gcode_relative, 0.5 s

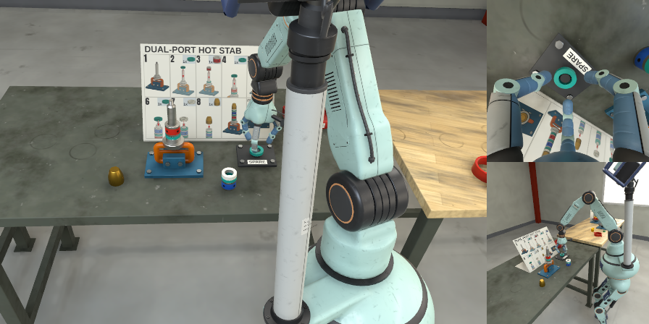R 441 -47 67, 0 0 -100, 21 98 0, 55, tips 0 -36 146, 31 18 146, -31 17 146. Base. Camera -403 528 849, 65 -40 -65, -49 -87 6

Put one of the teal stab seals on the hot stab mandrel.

G91 G1 X5.6 Y-2.3 Z-31.0 A0.0 B0.0 C0.0 S56.0
